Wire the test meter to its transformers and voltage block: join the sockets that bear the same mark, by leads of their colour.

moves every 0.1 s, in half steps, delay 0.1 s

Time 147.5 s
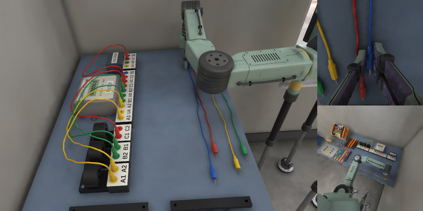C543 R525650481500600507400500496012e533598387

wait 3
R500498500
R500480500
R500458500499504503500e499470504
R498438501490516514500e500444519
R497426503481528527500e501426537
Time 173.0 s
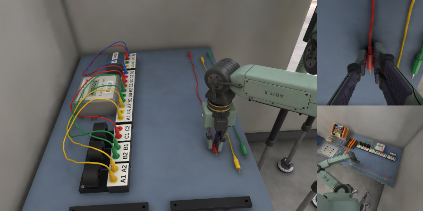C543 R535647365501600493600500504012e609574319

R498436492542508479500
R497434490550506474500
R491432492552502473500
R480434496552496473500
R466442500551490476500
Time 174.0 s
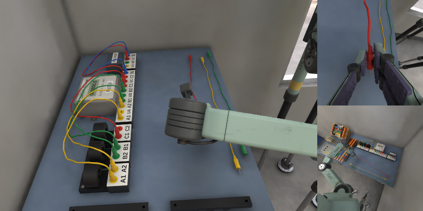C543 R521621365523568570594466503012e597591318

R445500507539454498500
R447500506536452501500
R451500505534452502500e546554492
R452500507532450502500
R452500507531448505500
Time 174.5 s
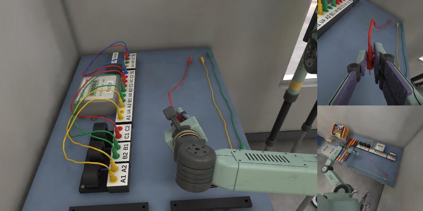C543 R507621366490539591587460527012e603607317

R452500509527448506500
R451502511523446507500
R450502516517444507500
R449500518513442507500
R448498521503442510500
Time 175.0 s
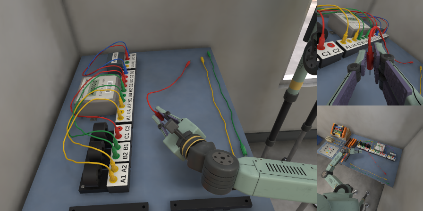C543 R493621369445517582569454555012e617621317

R448498522495442510500
R453498523488446508500
R460496525483454507500
R458496528478456509500e424304511
R456498526470454511500e394312537
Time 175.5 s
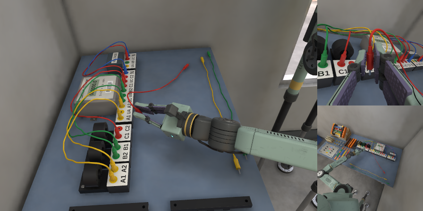C543 R480621375412514546538462584012e617600314

R453502519464454511500e381356556
R454502514462454512500e381424554
R457514511466462511500e399500534
R461532508471472509500e415538522
R472542505483484507500e438544515
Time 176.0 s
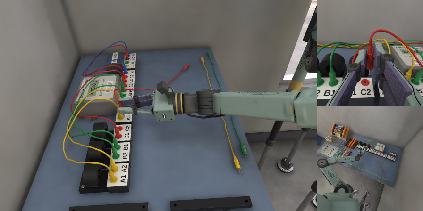C543 R467621380401510505504492600012e589574325

R487544504e464538507
R497532503498498501500e485528500
R500514500
R500504500
hold
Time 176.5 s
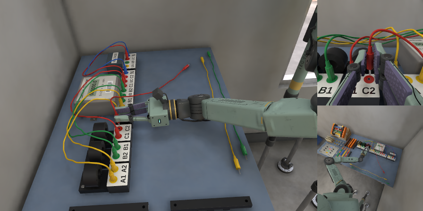C543 R463630380400507496496500600012e580582326

hold
hold
R499506498501500502500
R499514496499500504500
R497520497499500504500
R498522501
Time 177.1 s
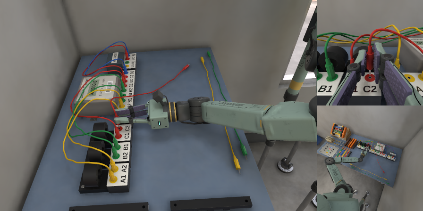C543 R463632380400505496496500600012e580584326

R501522502
R500526500
R500532500
R500534500
R500538500
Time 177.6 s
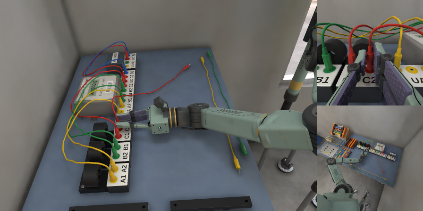C543 R463638380400503496496500600012e579590326

R500536500
R499526498
R499512498
R500502500
R500496500
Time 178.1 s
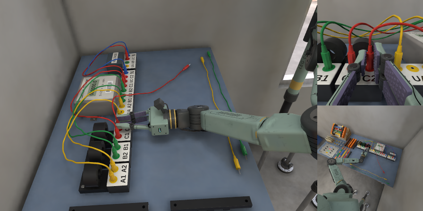C543 R463638380400503496496500600012e579593325

R500494500
hold
hold
R500500500
hold
hold
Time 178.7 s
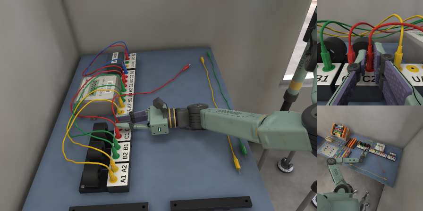C543 R463638380400505496496500600012e579591326

hold
R500500500500500500510
R500500500500500500506
hold
hold
R506498500
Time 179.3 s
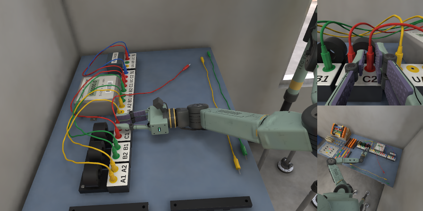C543 R463638380400505496496500600018e579591326

R519494500
R530486501
R538468501
R539448503503494497500
R533432504510478491500
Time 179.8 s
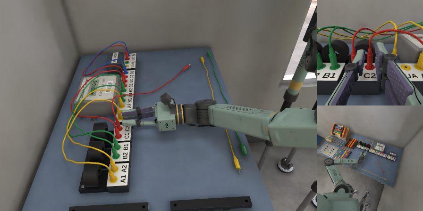C543 R470633380400505496496499600018e583588324

R529430518514464485500
R534442542521458481500e443442547
R541458563526460477500
R547476584531466471500
R550492600535478466500
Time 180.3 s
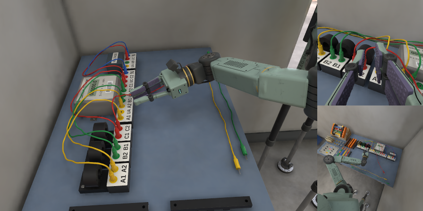C543 R480618390408524468464485592018e576573332

R552498607537490463500
R552500607536502461500
R552500614538510461500
R552502614536514460500e463520528
R554504617533514458500e454516542
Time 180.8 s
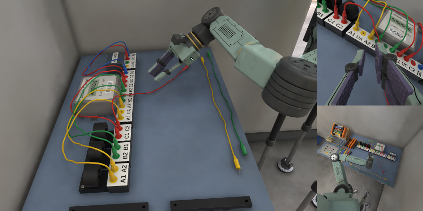C543 R494617418424563481455471584018e562576341

R554504619529510458500e445516557
R554504619524502457500e437512574
R554506617521496454500e436508589
R554506619518490450500e437504601
R555508615514486452500
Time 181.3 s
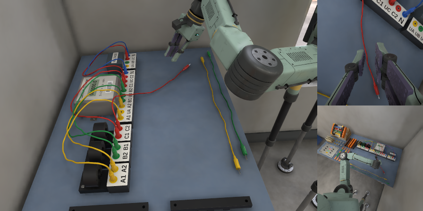C543 R509618450456590501445472578018e548579358

R555514609509484455500
R548528594508482458500
R534554569507484462500
R521572540505486469500e483550533
R509574514504488478500e492546507
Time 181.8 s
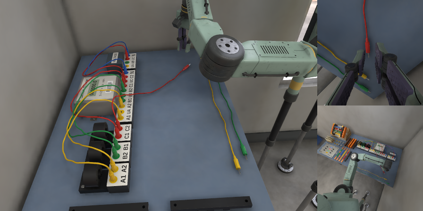C543 R521627474493600504426492567018e536585383

R501566504503490484500e494544495
R500552500503494491500e498536492
R499536498503498495500
R499518498
R499504498500500500500
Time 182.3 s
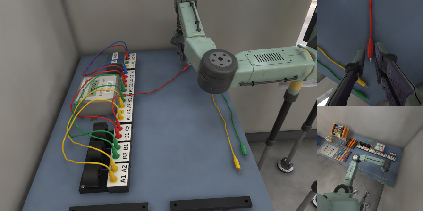C543 R521641475504600506422500562018e534595384

R500500500
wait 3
R500498500
hold
R500498500
hold
hold
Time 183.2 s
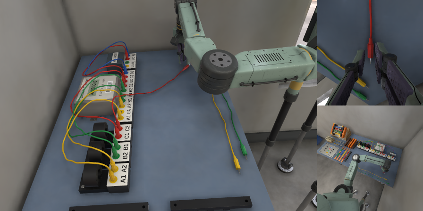C543 R521641475504600506422500562018e534595384

R497522499
R496544499
R497544499499500498500
R500530500
R500516500
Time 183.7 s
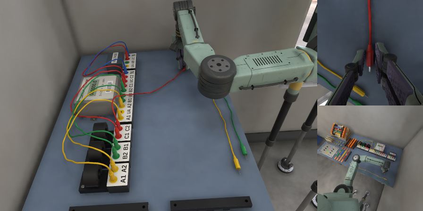C543 R521648475505600505422500562018e534599383

R500508500500500500482
hold
hold
hold
hold
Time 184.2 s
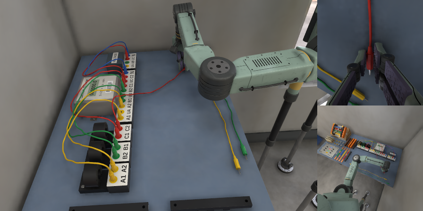C543 R521650475505600505422500562012e534601383

hold
hold
hold
hold
hold
R500496500
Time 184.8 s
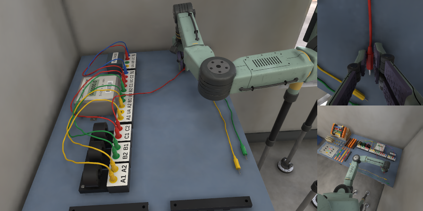C543 R521650475505600505422500562012e534601383

R500480500e500482500
R500458500501502502500
R498432501500508508500
R492416500503514516500
R475400500505520522500e507440496
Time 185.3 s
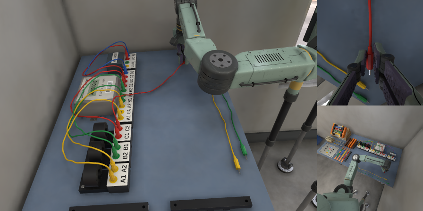C543 R520639475501600506424497565012e534595383

R453392496504524526500e510436493
R428404491503526530500e510448493
R404416488503528535500e511460488
R391428486499530538500e511466488
R391432486498532540500e509472489
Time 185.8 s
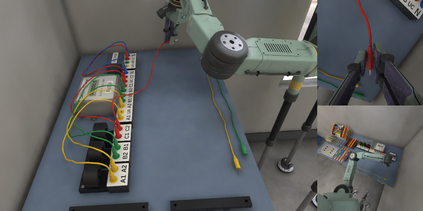C543 R500612472473596512449475582012e537580381

R386430485495534544500e510472491
R389432487491532545500e509474495
R385430486485530545500e508474504
R385430488482526541500e505474511
R388432489480522538500e501472525
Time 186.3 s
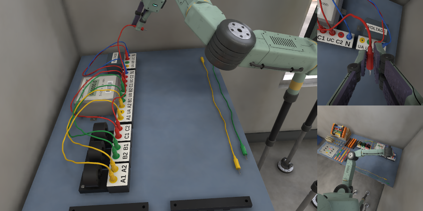C543 R472594469446583515483472594012e539574381

R393440485477514532500e501474531
R405470471476506531500e500486521
R432510458475498529500e501500496
R483556453479492527500e506514458
R532592454482490531500e511522434
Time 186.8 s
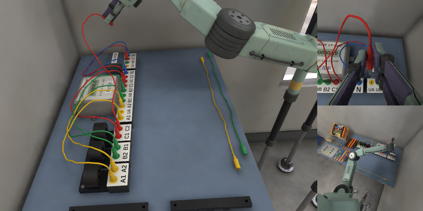C543 R449587462426567503495490599012e539569386

R552606459485492538500
R551606463489494545500
R534598475492500549500
R519592486493504552500
R507582496495504550500
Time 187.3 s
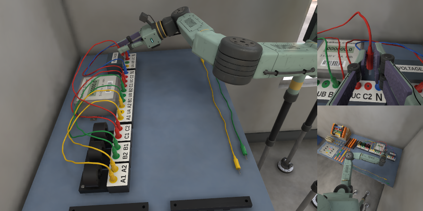C543 R460617452404527494494498600012e541582370

R503568501494504542500
R501556504496504526500
R500542500
R497520499
R498506501e498498507
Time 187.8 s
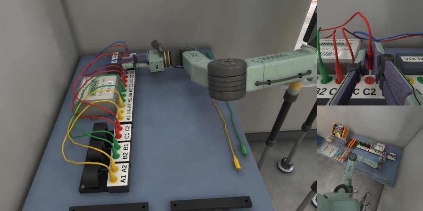C543 R461630452400507496496500600012e538592372

hold
hold
hold
hold
R499506498
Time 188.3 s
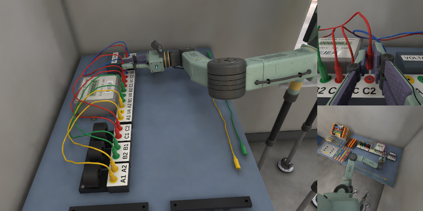C543 R461630452400507496496500600012e538592372

R497514497
R497520499
R500522500
R500524500
R500526500
